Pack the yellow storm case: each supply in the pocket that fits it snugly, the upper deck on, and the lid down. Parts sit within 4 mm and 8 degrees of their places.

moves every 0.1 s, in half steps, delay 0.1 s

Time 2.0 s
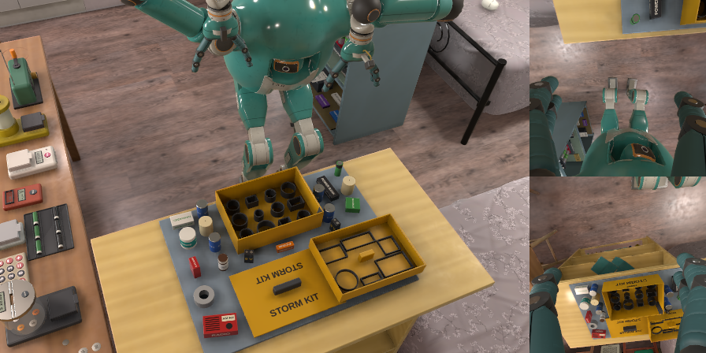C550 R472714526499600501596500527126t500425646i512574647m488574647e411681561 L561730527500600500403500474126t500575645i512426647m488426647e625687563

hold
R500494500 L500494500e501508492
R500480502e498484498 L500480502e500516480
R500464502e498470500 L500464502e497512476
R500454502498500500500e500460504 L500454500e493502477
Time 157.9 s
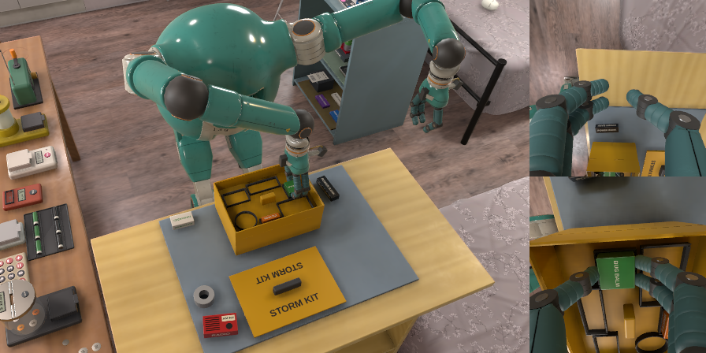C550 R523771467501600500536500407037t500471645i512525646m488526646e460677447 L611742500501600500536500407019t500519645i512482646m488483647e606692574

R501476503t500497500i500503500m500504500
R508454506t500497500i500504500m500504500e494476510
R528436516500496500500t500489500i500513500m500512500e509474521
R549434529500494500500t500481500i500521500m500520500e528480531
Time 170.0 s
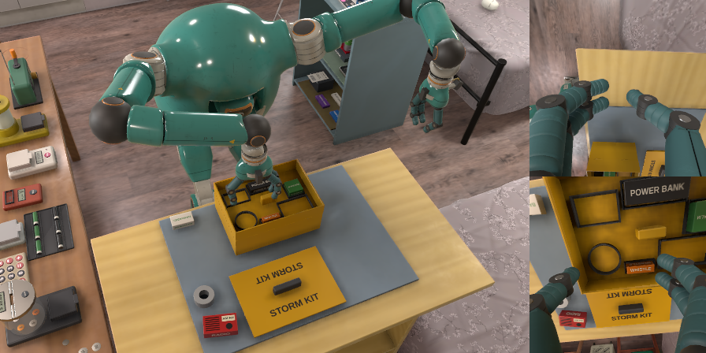C550 R494756442500600501595500530088t500447646i512552647m488552647e423683435 L611742500501600500536500407019t500519645i512482646m488483647e606692574

R473516396499506497500e470520494
R472518394500506500500
R472522395500508500500
R473526396498508499500
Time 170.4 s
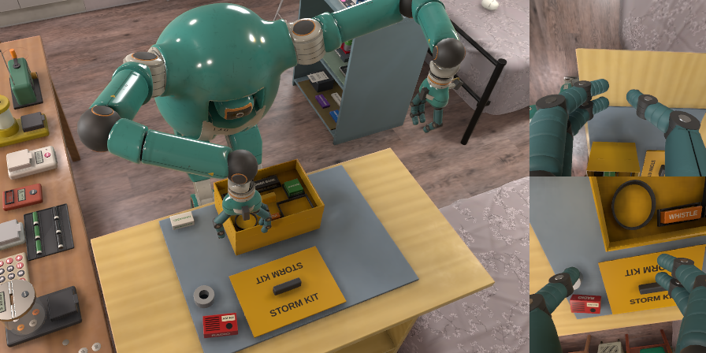C550 R487760416501600502597499525088t500447646i512552647m488552647e415689432 L611742500501600500536500407019t500519645i512482646m488483647e606692575

R475528399498506499500
R475530399498506499500e510530491
R475534399499506497500e514530493
R474540401499506497500e525532491
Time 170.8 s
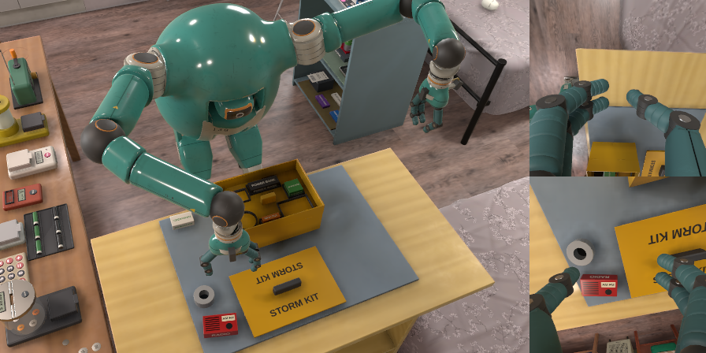C550 R482766396502600502598498521088t500447646i512552647m488552647e416695431 L611742500501600500536500407019t500519645i512482646m488483647e606692574

R476546410498508499500e532540490
R480546423498508499500
R487544447498506499500
R493536469498506499500
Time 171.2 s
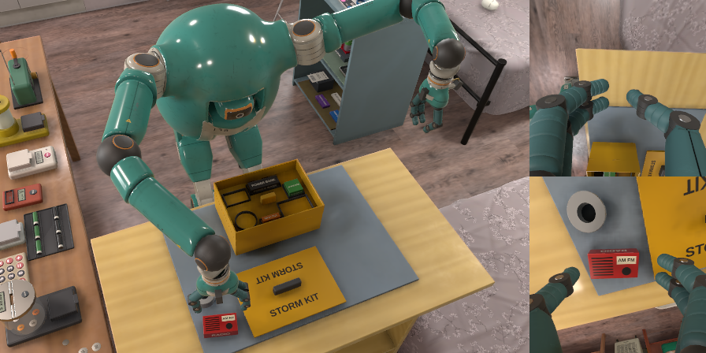C550 R478776378503600502599497515088t500447646i512552647m488552647e423704429 L611742500501600500536500407019t500519645i512482646m488483647e606693574

R497524486
R500508496
hold
hold
hold
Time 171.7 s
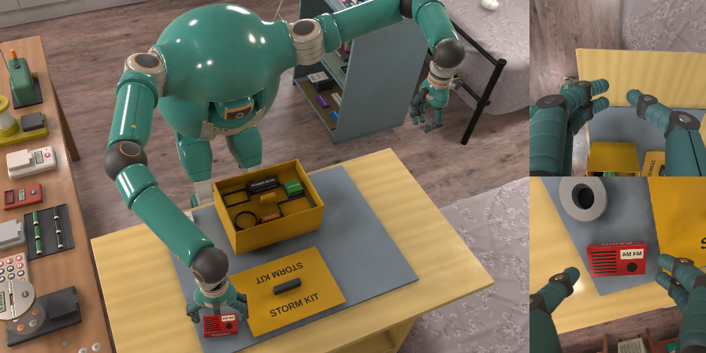C550 R477780375503600502599497513088t500447646i512552647m488552647e426708429 L611742500501600500536500407019t500519645i512482646m488483647e606693574

R500514500500502500500
R501526498
R501532498
R500532500
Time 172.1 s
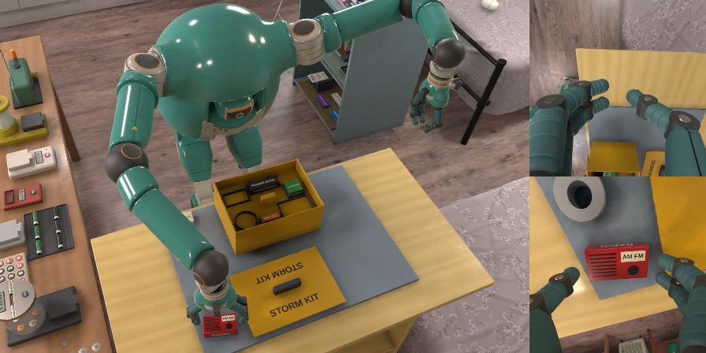C550 R477784375503600502599497512088t500447646i512552647m488552647e426711428 L611742500501600500536500407019t500519645i512482646m488483647e606693574

R502528501
R502520501
R500512500
hold
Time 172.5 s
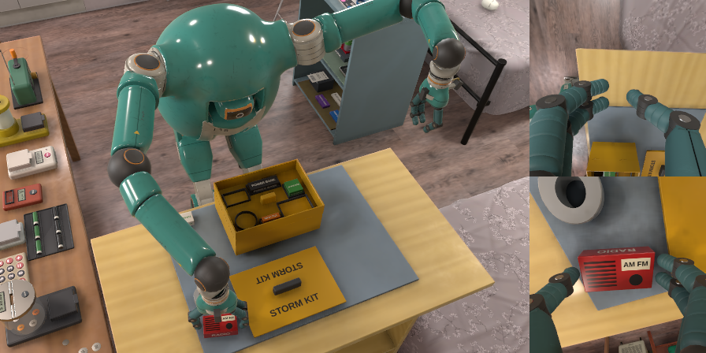C550 R477789375503600502599497513088t500447646i512552647m488552647e427713428 L611742500501600500536500407019t500519645i512482646m488483647e606693574

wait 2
Rt500507500i500496500m500496500
hold
Ri500496500m500496500
Rt500497500i500496500m500496500
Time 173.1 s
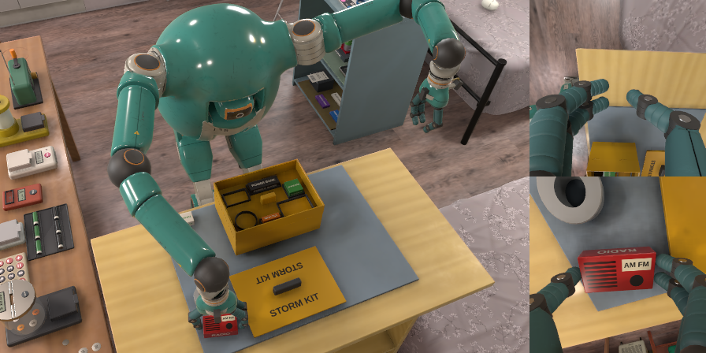C550 R477789375503600502599497513081t500451646i512550647m488550647e427713428 L611742500501600500536500407019t500519645i512482646m488483647e606693574

Rt500497500i500499500m500500499
Rt500505500i500496500m500496500
Rt500513500i500491500m500491500
Rt500519498i500486499m500486499
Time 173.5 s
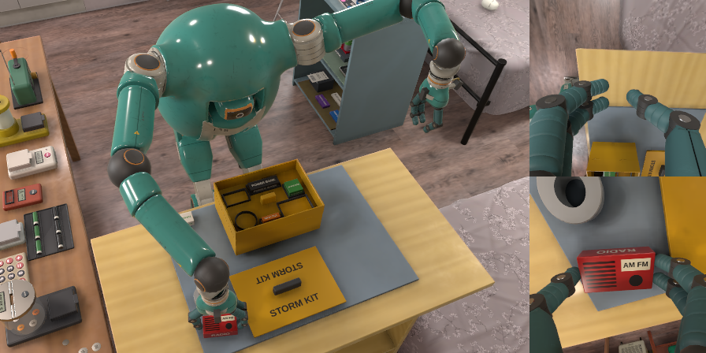C550 R477789375503600502599497513080t500450646i512548647m488548646e427713428 L611742500501600500536500407019t500519645i512482646m488483647e606693574

R500498500i500486499
Rt500517498i500485499m500485499
R501488503
R504472506
R510450517e490460503
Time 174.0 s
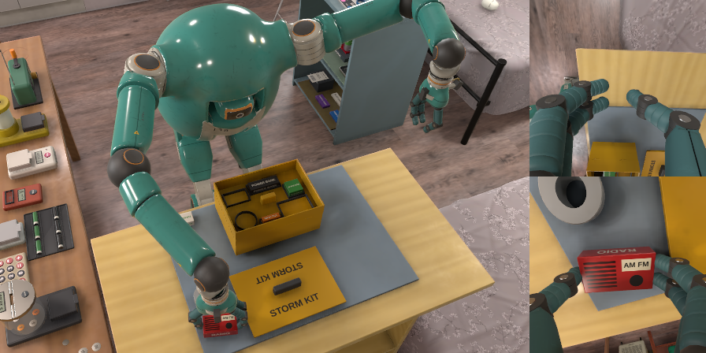C550 R477788375503600502599497513076t500453646i512546647m488546646e427713428 L611742500501600500536500407019t500519645i512482646m488483647e606693574

R522432537
R531428552501498498500
R537436563501496498500
R541442569501494498500
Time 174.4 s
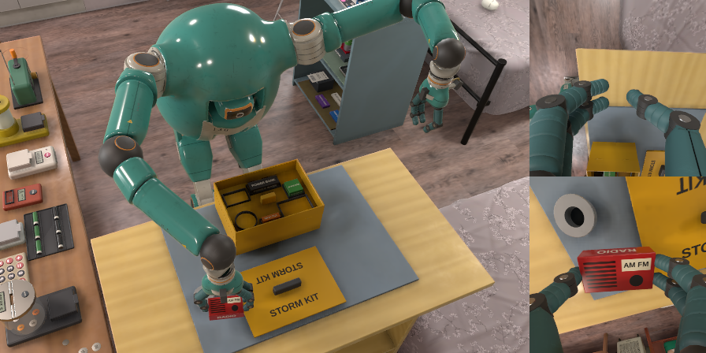C550 R482775382504600501599496513076t500453646i512546647m488546646e423703429 L611742500501600500536500407019t500519645i512482646m488483647e606692574

R543448574502492496500
R544454577502492496500e499464508
R545460579502492496500e505464509
R547464580503492497500e512472507
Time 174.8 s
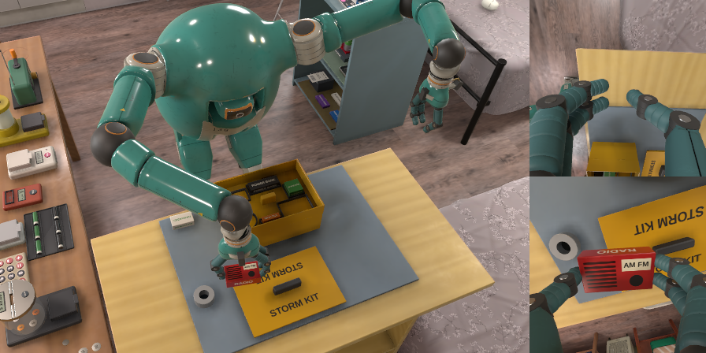C550 R492762401506600502598494519076t500453646i512546647m488546646e422693431 L611742500501600500536500407019t500519645i512482646m488483647e606692574

R549468581503494497500e519474508
R548474583502494496500
R548476583502492496500
R550480583502492496500
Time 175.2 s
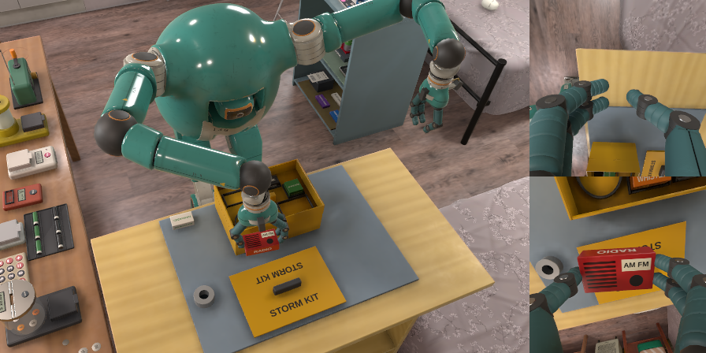C550 R501757416508600503597492523076t500453646i512546647m488546646e425689432 L611742500501600500536500407019t500519645i512482646m488483647e606692574

R551486586501492498500
R549492585501492498500e539484510
R551498586502492496500e545484512
R547514580502494496500
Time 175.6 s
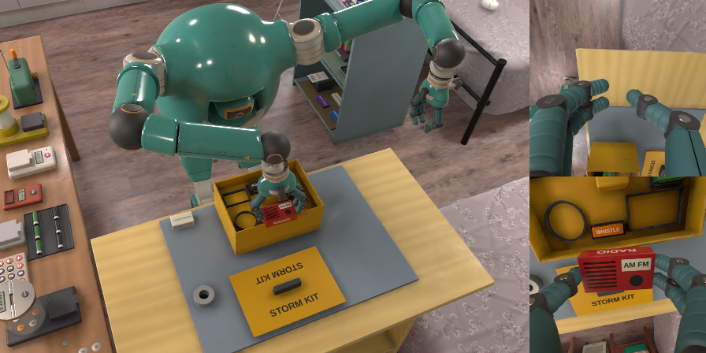C550 R514753438510599504595490530076t500453646i512546647m488546646e435685435 L611742500501600500536500407019t500519645i512482646m488483647e606692574

R543530574502494496500
R535540558502492496500
R519544532502492496500
R506534511502494496500
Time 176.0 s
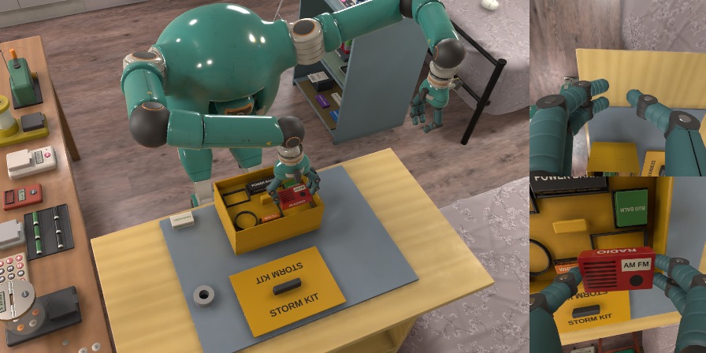C550 R522759451511599505593488534076t500453646i512546647m488546646e443687436 L611742500501600500536500407019t500519645i512482646m488483647e606692574

R501514503
R500502500
hold
hold
R503510499
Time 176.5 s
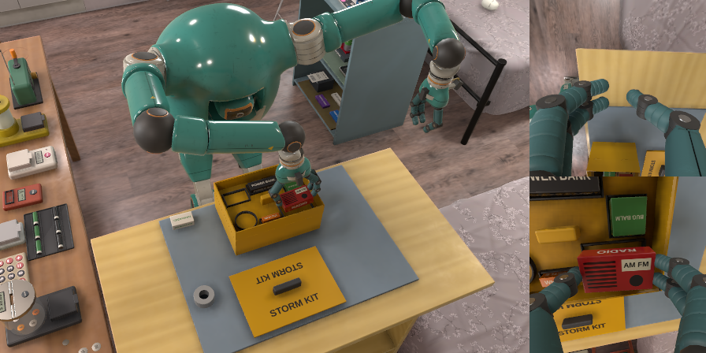C550 R523764453513599506592486537076t500453646i512546647m488546646e444690435 L611742500501600500536500407019t500519645i512482646m488483647e606692574

R503520499501500503500e508504501
R503522499
R500518500
R499518502
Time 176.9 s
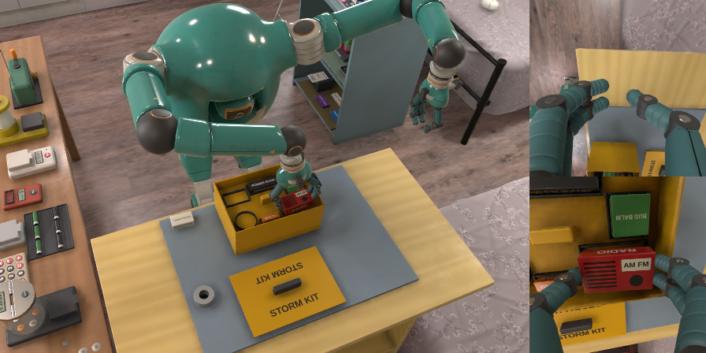C550 R523768452512599506592487537076t500453646i512546647m488546646e445691435 L611742500501600500536500407019t500519645i512482646m488483647e606692574

R500514500
R500510500
hold
hold
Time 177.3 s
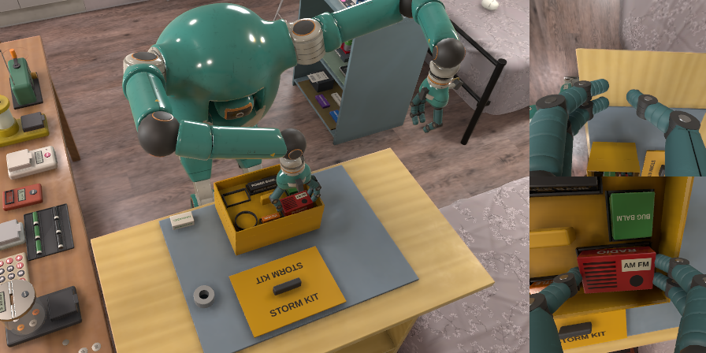C550 R523769453512599506592487537077t500453645i512546647m488546646e446692435 L611742500501600500536500407019t500519645i512482646m488483647e606692574

R500504500t500509500i500493500m500493500
R498500499t500500501i500499500m500499500
Rt500499500i500502500m500502500
R496498498t500498500i500503500m500503500
R498482499498500506500t500497500i500503500m500503500
R500468500495500513500t500497500i500502500m500502500
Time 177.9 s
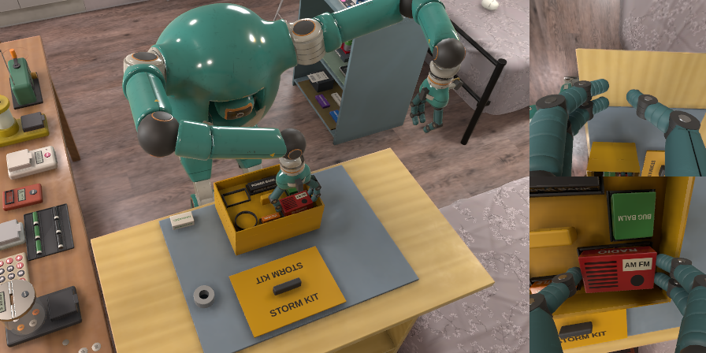C550 R523769452511599506592488537082t500451645i512550647m488550646e445692435 L611742500501600500536500407019t500519645i512482646m488483647e606692574

R503472503493500517500
R504486502493500517500
hold
R500498500
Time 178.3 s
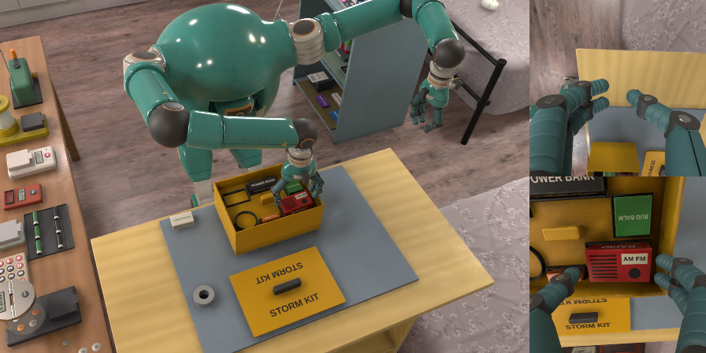C550 R523764453499600501593500537085t500448646i512551647m488551646e452688438 L611742500501600500536500407019t500519645i512482646m488483647e606692574

R500498500498500499500
hold
hold
Rt500506500i500496500m500495500
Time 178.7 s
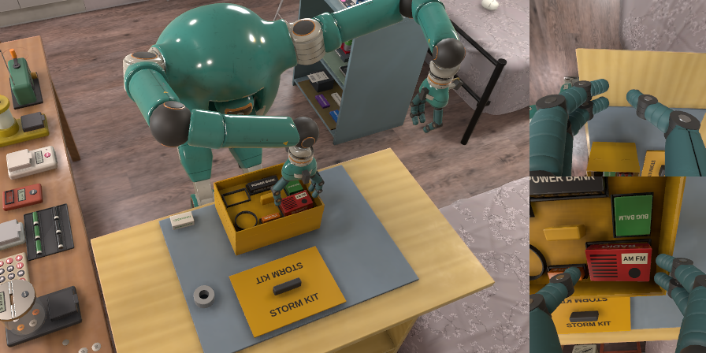C550 R523764453500600500593500537085t500448646i512551647m488551646e452688438 L611742500501600500536500407019t500519645i512482646m488483647e606692574

Rt500513500i500488500m500488500
Rm500488500
Ri500489500m500489500
Rt500504500i500495500m500495500
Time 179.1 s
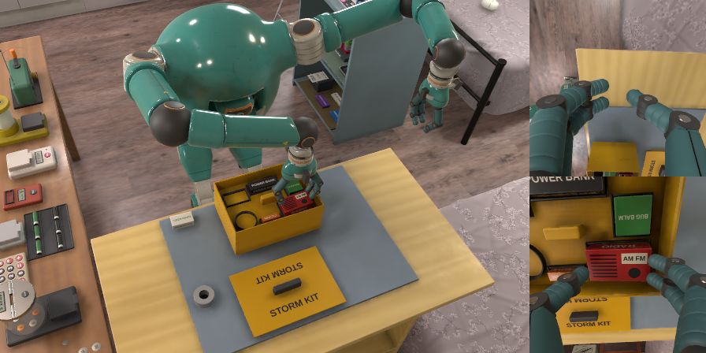C550 R523764453500600500593500537062t500460646i512539647m488539646e452688438 L611742500501600500536500407019t500519645i512482646m488483647e606692574

Rt500499500i500499500m500499500
Rt500504500i500496500m500496500
Rt500502500i500498500m500499500
Rt500507499i500495499m500495499
Rt500501500i500500499m500501500
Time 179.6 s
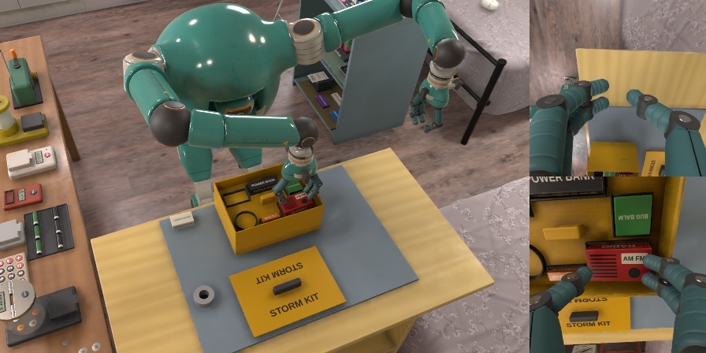C550 R523764453500600500593500537055t500463646i512535647m488535646e452688438 L611742500501600500536500407019t500519645i512482646m488483647e606692574

R500502500t500499500i500501500m500501500
R500508500
R500516500
R500518500
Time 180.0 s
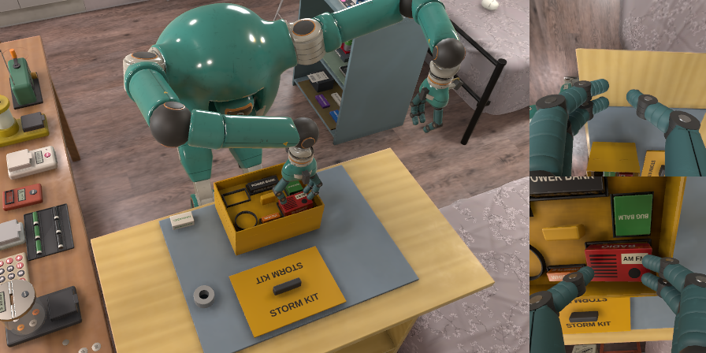C550 R523764453500600500593500537054t500464645i512535646m488535646e452688438 L611742500501600500536500407019t500519645i512482646m488483647e606692574

R500516500
R500516500e506500502
R497516501
R497516501m500501501
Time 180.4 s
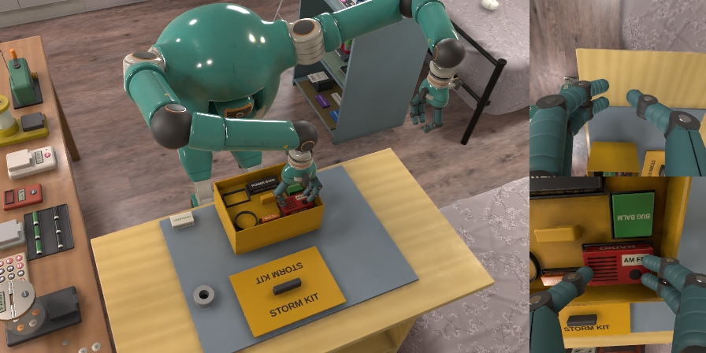C550 R523767453501600500593499537055t500463645i512535646m488535646e452689438 L611742500501600500536500407019t500519645i512482646m488483647e606692574

hold
hold
R498508499t500497500i500505501m500505501
R496498498i500506501m500506501
R489482491500500504500t500496500i500507501m500507501
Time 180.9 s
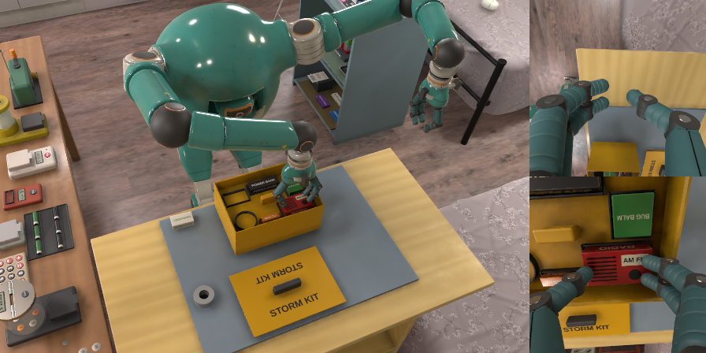C550 R523767453501600500593499537055t500463645i512535646m488535646e452689438 L611742500501600500536500407019t500519645i512482646m488483647e606692574

R480466481t500498500i500504501m500505501
R462460461t500500501i500500501m500500499
R445466445499498502500t500501500i500498500m500498500
R435478437e432486487
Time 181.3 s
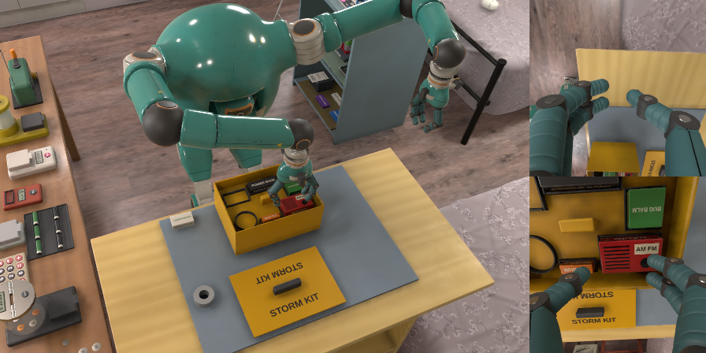C550 R517760446499600500593500537063t500460646i512540647m488540647e443686436 L611742500501600500536500407019t500519645i512482646m488483647e606692574

R434488434m500499500
R435494432
R435500432
R433504431
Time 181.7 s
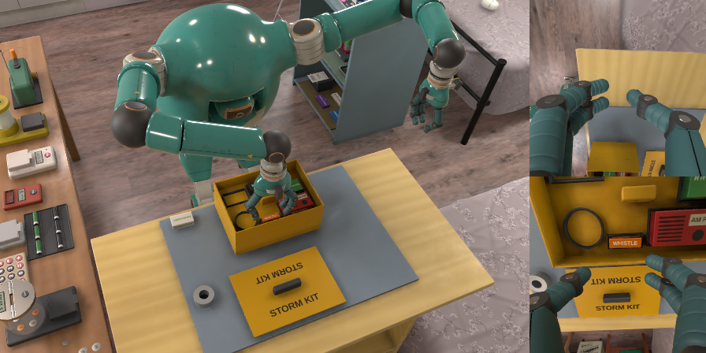C550 R504758434499600501593501538061t500461645i512539647m488539647e431686434 L611742500501600500536500407019t500519645i512482646m488483647e606692574

R432510433e443508496
R435514432499500502500e449508498
R436516435e455512499
R434522434e455516499
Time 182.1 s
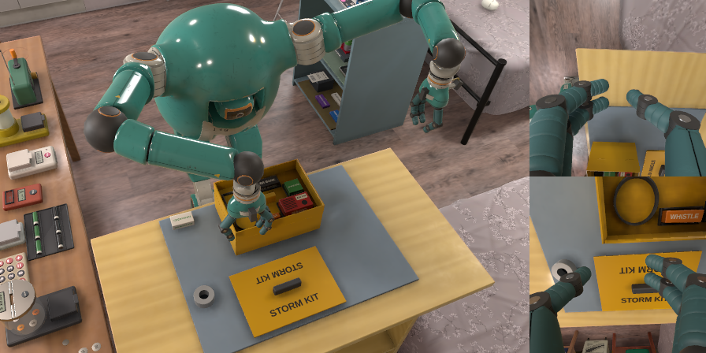C550 R488760417499600501592501538061t500461645i512539647m488539647e415689433 L611742500501600500536500407019t500519645i512482646m488483647e606692574

R436526435e464518498
R440532436499500502500
R441540439
R447552446
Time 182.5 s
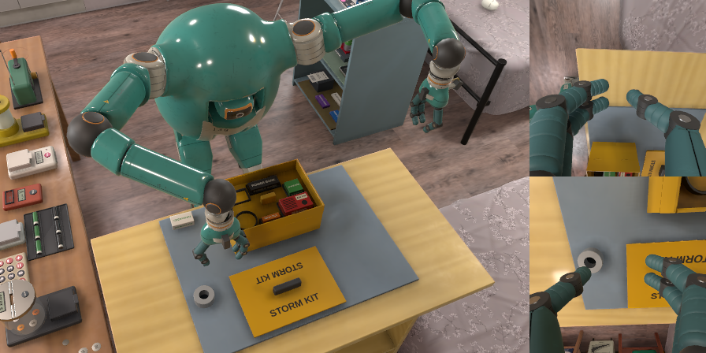C550 R475765404498600501592501538061t500461645i512539647m488539647e409692433 L611742500501600500536500407019t500519645i512482646m488483647e606692574

R454562455
R471558471
R486546486
R498526495
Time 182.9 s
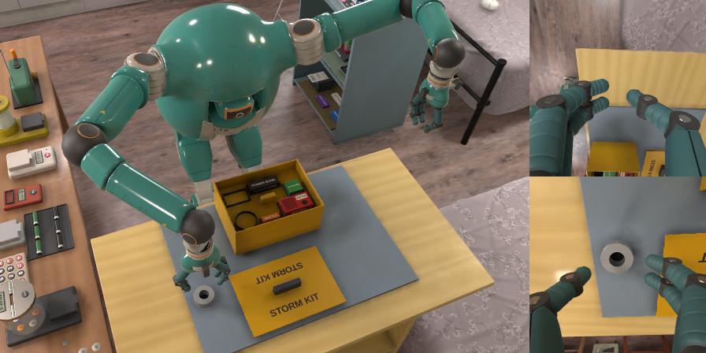C550 R465779394498600501592501538061t500461645i512539647m488539647e405700431 L611742500501600500536500407019t500519645i512482646m488483647e606692574

hold
hold
hold
hold
R500512500e502498501
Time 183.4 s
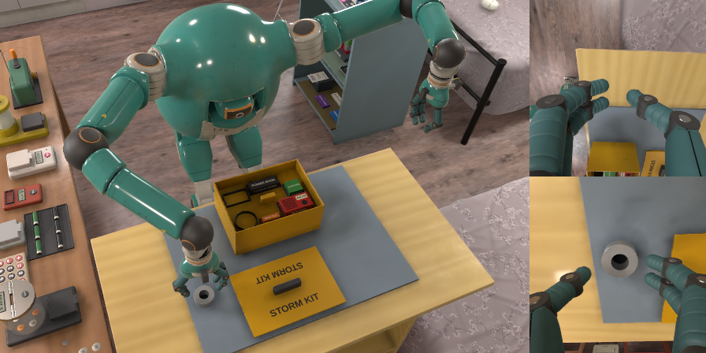C550 R465781394498600501592502538061t500461645i512539647m488539647e406701431 L611742500501600500536500407019t500519645i512482646m488483647e606692574

R502526501501500498500t500505500i500496500m500496500
R502532501t500502500i500497500m500498500
R500532500501500498500t500506499i500495499m500495499
R501524498t500499500i500499500m500499500
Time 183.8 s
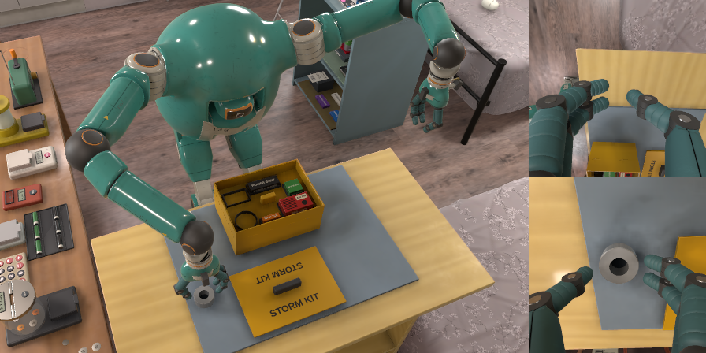C550 R466785394499600501592501538056t500463645i512537647m488537647e407702431 L611742500501600500536500407019t500519645i512482646m488483647e606692574

R500518500t500499500
R500510500i500501500
Rm500501500
hold
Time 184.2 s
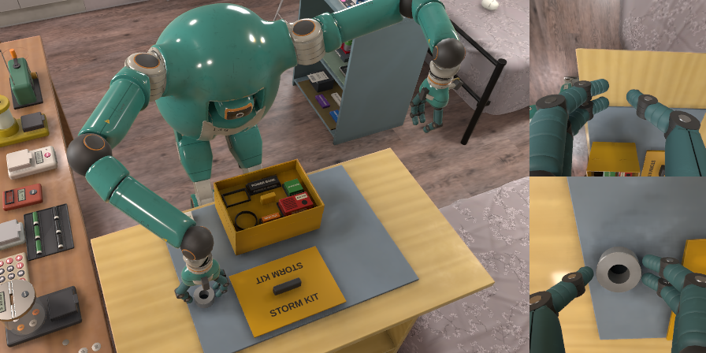C550 R466789394499600501592500538055t500463645i512536647m488536647e407705430 L611742500501600500536500407019t500519645i512482646m488483647e606692574

hold
Rt500505500i500495500m500495500
hold
Rt500505500i500495500m500495500
Rt500505500i500495500m500495500
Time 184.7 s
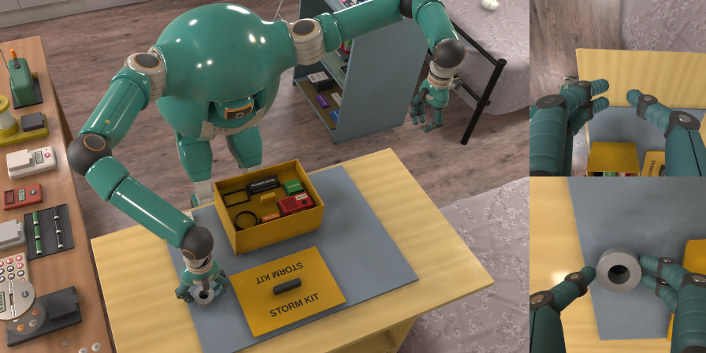C550 R466789394499600501592500538047t500468645i512531647m488532647e407705430 L611742500501600500536500407019t500519645i512482646m488483647e606692574

Rt500499500i500495500m500500499
Rt500503499i500497499m500497499
Rt500510498i500493499m500493499
Rt500517496i500490497m500488498
Rt500517496i500489497m500488498
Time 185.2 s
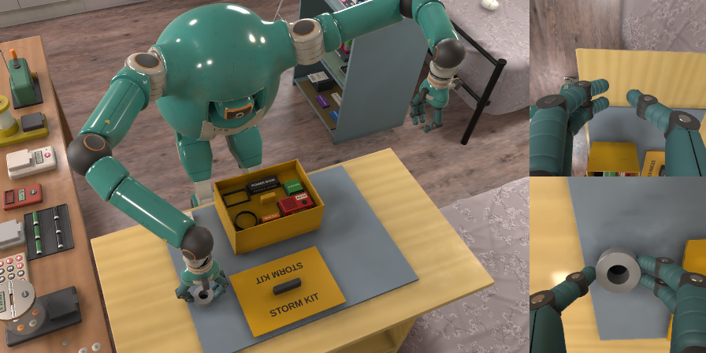C550 R466789394499600501592500538045t500468645i512530647m488531646e407705430 L611742500501600500536500407019t500519645i512482646m488483647e606692574

R500498500t500517495i500487497m500487497
R502488501500494500500
R503470503498482499500
R506448511498474499500
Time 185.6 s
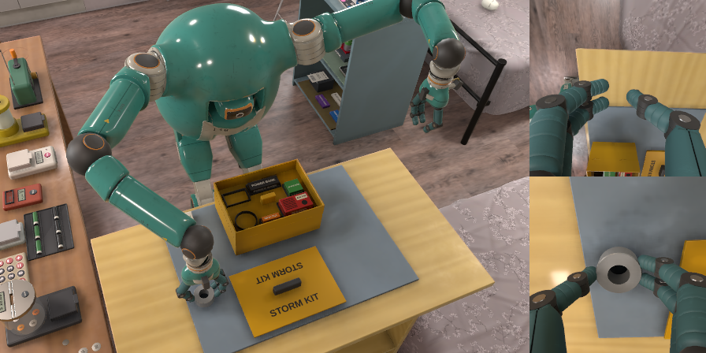C550 R466788394499600501591500541044t500469645i512530646m488531646e407704430 L611742500501600500536500407019t500519645i512482646m488483647e606692574

R513426527500472500500e490462509
R522418541502472501500e494456510
R529420551500472500500e498458510
R533426561500472500500e501464509
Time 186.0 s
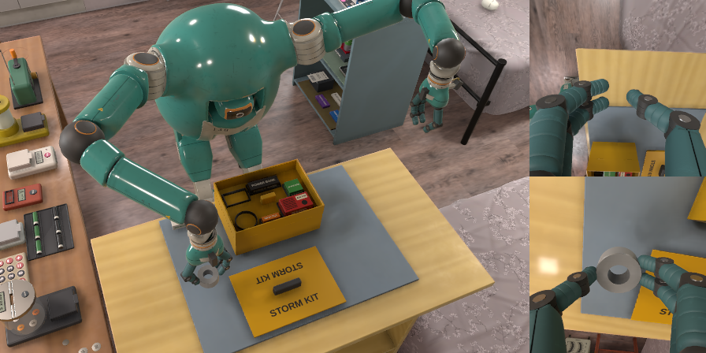C550 R469772401500600501580500560044t500469645i512530646m488531646e404697432 L611742500501600500536500407019t500519645i512482646m488483647e606692574

R537434569502472501500e508466507
R541442573502472501500e515468506
R544454578500472500500e522472505
R545464581500472500500e527478502
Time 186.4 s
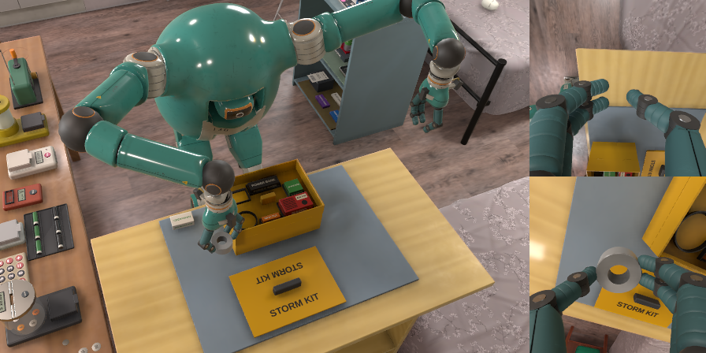C550 R479757418499600500563500577044t500469645i512530646m488531646e407688434 L611742500501600500536500407019t500519645i512482646m488483647e606692574

R547474586500472500500e534480501
R546498584502472501500e540490497
R541526575502472501500e544502494
R530544553502472501500
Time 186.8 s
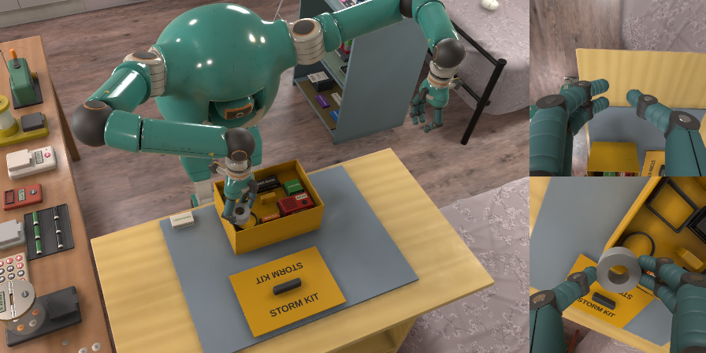C550 R488756436499600500545501589044t500469645i512530646m488531646e415685434 L611742500501600500536500407019t500519645i512482646m488483647e606692574

R516546528500472500500
R505534509501478498500
R499516502
R500504500
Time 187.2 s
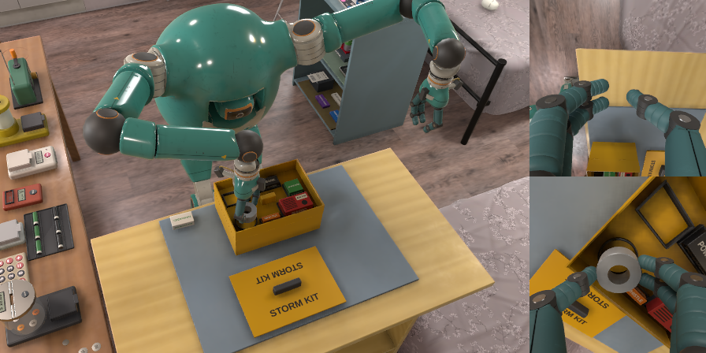C550 R490764440499600500531500595044t500469645i512530646m488531646e418689432 L611742500501600500536500407019t500519645i512482646m488483647e606693574

R500500500500500500500
hold
R500508500
R500524500501500503500
R498530499
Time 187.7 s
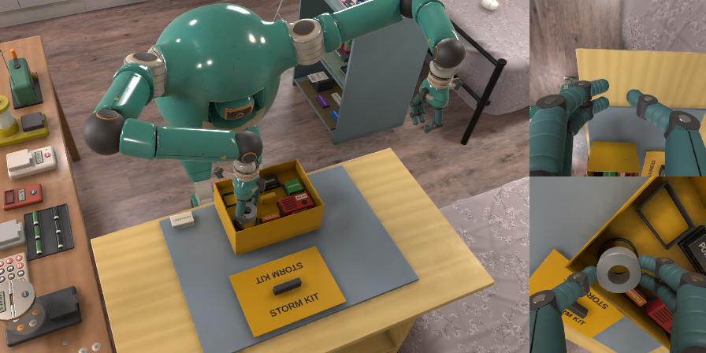C550 R491764440499600500531500595044t500469645i512530646m488531646e419689432 L611742500501600500536500407019t500519645i512482646m488483647e606693574

R499524497499500502500
R500518500
R500516500
R500514500
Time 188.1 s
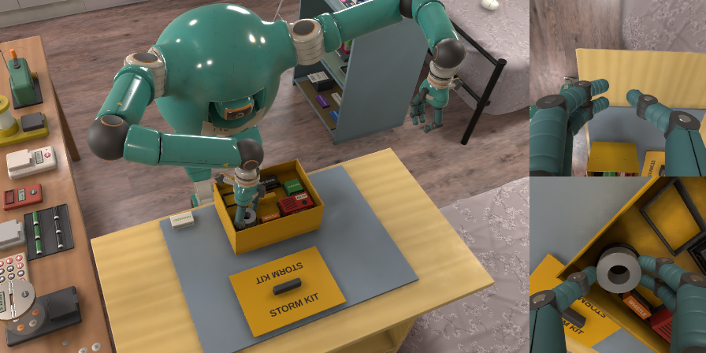C550 R490770440497600500531501595044t500469645i512530646m488531646e420692431 L611742500501600500536500407019t500519645i512482646m488483647e606693574

R500514500
R500512500
R500512500
hold
hold
